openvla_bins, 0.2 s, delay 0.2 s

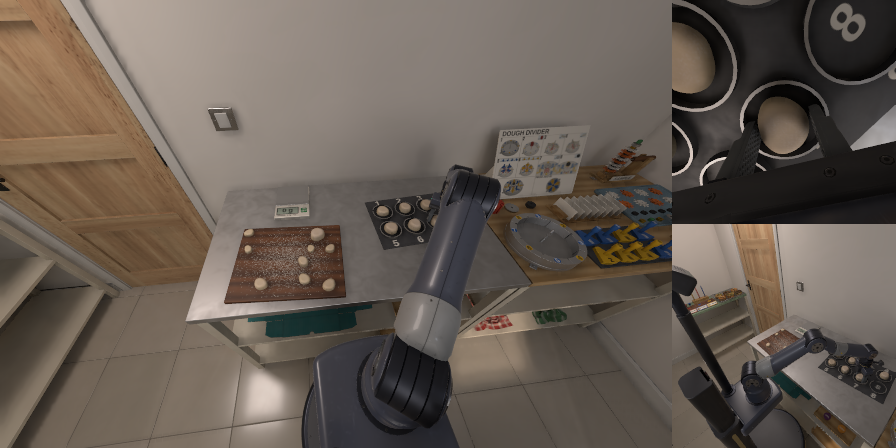R 423 -13 931, 0 67 74, 89 34 -31, 53. Base. Head -10 48. Camera 707, 0 -67 -74

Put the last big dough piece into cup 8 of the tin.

127 118 116 127 128 128 127 128 128 128 128 128
